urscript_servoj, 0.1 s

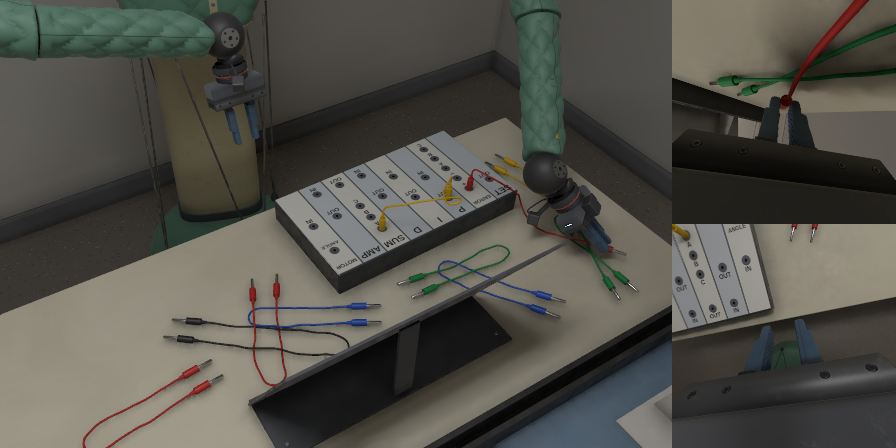R joints 97 23 -108 128 -114 74 -89, 566 75 1033, 30 10 -95, 33 -94 0, 29. L joints 81 64 -116 77 34 -51 -75, 844 787 839, 44 59 -68, -81 59 0, 13. Torso joints 776. Camera 1775 8 1938, -70 15 -70, 21 98 0
servoj([1.6852, 0.4095, -1.8800, 2.2424, -1.9952, 1.2903, -1.5596]) # right
rq_move(188) # right
servoj([1.4144, 1.1183, -2.0241, 1.3451, 0.5893, -0.8973, -1.3166]) # left
rq_move(225) # left
set_torso([0.776])

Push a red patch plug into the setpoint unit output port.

servoj([1.4924, 1.1296, -2.0269, 1.3676, 0.7629, -0.9980, -1.3760]) # left
rq_move(255) # left
